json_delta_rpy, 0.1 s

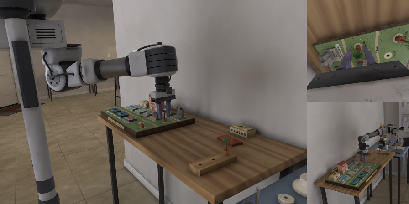R 664 19 883, 3 -1 -100, -100 0 -3, 36. Base. Camera 96 -851 1178, 49 84 -21, 86 -51 -5

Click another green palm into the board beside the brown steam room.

{}
